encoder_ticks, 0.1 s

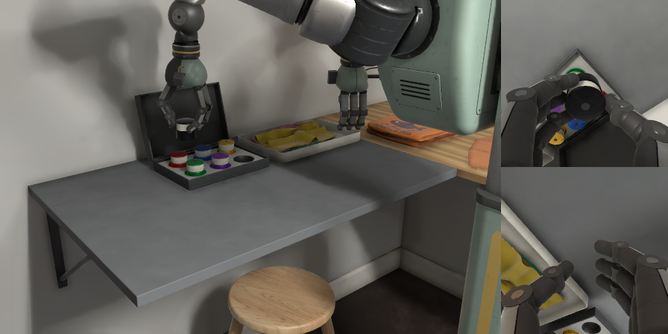R joints 114 25 -112 128 -72 5 42, 416 -106 115, 9 -6 -99, -85 51 -11, 24, tips 0 -21 145, 23 20 147, 0 20 147, -23 19 147. L joints 121 44 -124 104 -74 15 10, 544 291 155, 5 4 -100, 71 70 6, 39, tips 0 30 145, 23 -15 146, 0 -28 146, -23 -16 146. Torso joints 688. Base. Camera -461 869 479, 75 -56 -35, -61 -79 -1
3344,2327,769,3508,1232,2101,2524,24,0,-21,145,23,20,147,0,20,147,-23,19,147,3429,2549,637,3231,1204,2216,2164,39,0,30,145,23,-15,146,0,-28,146,-23,-16,146,688,0,0,2048

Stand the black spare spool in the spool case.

3344,2327,769,3508,1232,2101,2525,24,0,-22,145,23,19,147,0,20,147,-23,20,147,3404,2485,665,3226,1217,2223,2229,25,0,19,142,23,-10,145,0,-22,145,-23,-11,145,688,0,0,2048
